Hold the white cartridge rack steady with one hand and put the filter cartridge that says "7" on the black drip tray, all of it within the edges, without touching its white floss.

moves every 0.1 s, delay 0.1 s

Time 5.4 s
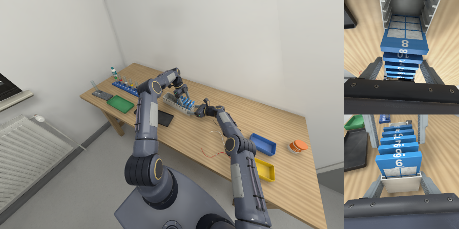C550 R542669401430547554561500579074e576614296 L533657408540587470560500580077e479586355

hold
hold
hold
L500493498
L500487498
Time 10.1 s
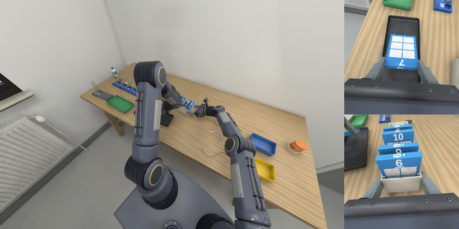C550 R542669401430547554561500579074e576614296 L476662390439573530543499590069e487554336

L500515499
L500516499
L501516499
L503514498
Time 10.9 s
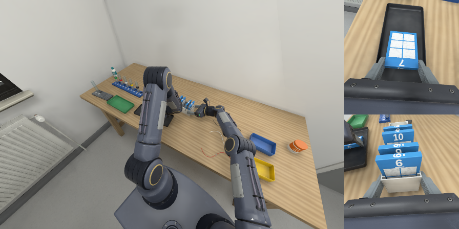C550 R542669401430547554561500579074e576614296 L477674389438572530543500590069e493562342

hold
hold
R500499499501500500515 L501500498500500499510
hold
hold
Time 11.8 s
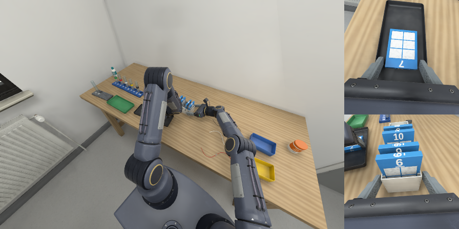C550 R542669401430547554561500579089e576614296 L477675389438573530544500590079e493562342

R505492495 L503491498
R509486491 L506482496499500499500
R514478487 L509472494499500498500
R518471484500500500521 L512464493498500496531
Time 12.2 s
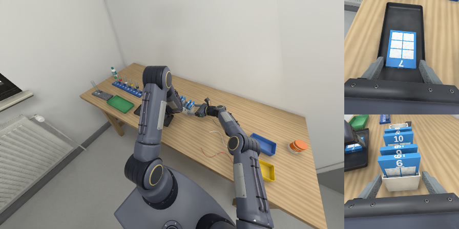C550 R544666399430547554561499579089e579609295 L478671389439574529544500590079e492559340

R521464483 L514458492496500492500
R520462483e513464489 L513457492495499490500
R518465484e509469489 L511460493496499491500
R514473487 L510468495497500493500
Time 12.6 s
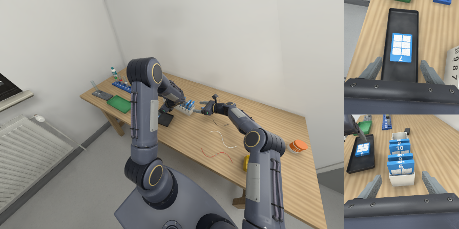C550 R552652393430547554561499579089e586591290 L484654386447581525543500590092e483548330

R510481491 L507478496497500495500
R505490495 L503489497
R503495498 L501495499500500499500
L501498499
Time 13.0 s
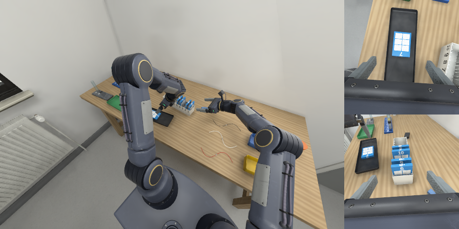C550 R557643390430547554561499579110e589584287 L487645385453586522543500590110e478544324

R500499498 L500499498500500500500
hold
hold
hold
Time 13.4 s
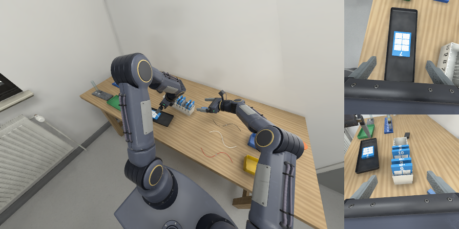C550 R557643389430547554561500579110e589584286 L487644385454586522543500590110e477544323

hold
hold
hold
hold
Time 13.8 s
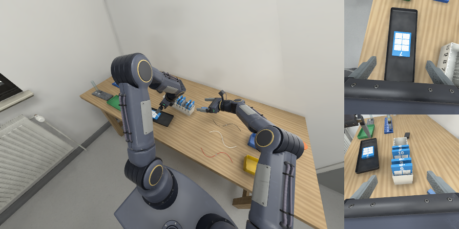C550 R557643389430547554561500579110e589584286 L487644385454586522543500590110e477544323

done
